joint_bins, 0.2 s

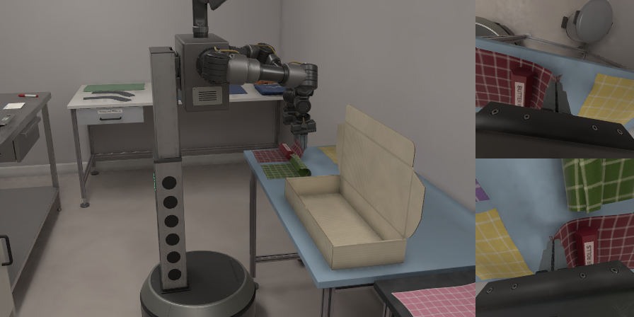R joints 82 -6 -111 72 -63 -7 81, 532 37 68, 11 7 -99, -99 5 -10, 2. L joints 84 25 -112 92 -60 -10 63, 540 179 69, 10 -8 -99, 99 -4 10, 2. Torso joints 814. Base. Camera -221 -1989 776, 20 92 -34, 98 -21 -1

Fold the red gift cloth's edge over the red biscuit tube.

130 133 130 156 126 105 148 8 132 136 124 156 134 107 142 8 129 128 128 128
